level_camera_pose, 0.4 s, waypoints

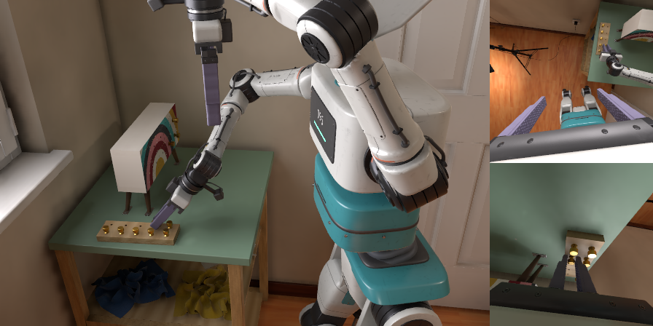R -287 830 1129, -64 77 8, -13 -1 -99, 20. L -76 355 859, 0 100 0, -11 0 99, 128. Base. Camera 1630, -2 49 87, 100 4 0
R428708532436577508487499401020 L481589465500600500489500599128 B500500500

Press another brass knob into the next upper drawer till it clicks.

R428706532436576508487500401000
